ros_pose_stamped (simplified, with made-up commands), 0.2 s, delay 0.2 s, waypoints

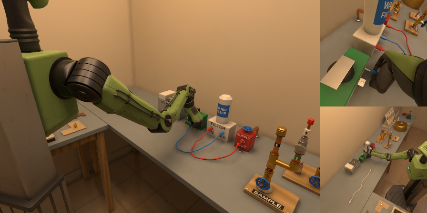R 580 -446 39, 35 15 -92, -50 -80 -33, 2, tips 17 35 105, 18 59 108, 7 45 63, -10 43 56. Base. Camera -377 -497 567, 89 24 -40, 26 -97 0
pose: {position: {x: 0.5799, y: -0.4460, z: 0.0395}, orientation: {x: -0.937, y: 0.289, z: -0.149, w: 0.128}}
gripper: {position: 0.0020}
thumb: {thumb_x: 0.0169, thumb_y: 0.0347, thumb_z: 0.1050}
index: {index_x: 0.0181, index_y: 0.0586, index_z: 0.1084}
middle: {middle_x: 0.0066, middle_y: 0.0446, middle_z: 0.0629}
ring: {ring_x: -0.0100, ring_y: 0.0433, ring_z: 0.0561}
base: {forward: 0.0000, left: 0.0000, turn_left: 0.000}

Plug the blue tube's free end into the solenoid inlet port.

pose: {position: {x: 0.5779, y: -0.4465, z: 0.0395}, orientation: {x: -0.938, y: 0.289, z: -0.144, w: 0.123}}
gripper: {position: 0.0000}
thumb: {thumb_x: 0.0191, thumb_y: 0.0477, thumb_z: 0.0980}
index: {index_x: 0.0212, index_y: 0.0432, index_z: 0.0992}
middle: {middle_x: 0.0066, middle_y: 0.0446, middle_z: 0.0636}
ring: {ring_x: -0.0099, ring_y: 0.0424, ring_z: 0.0560}
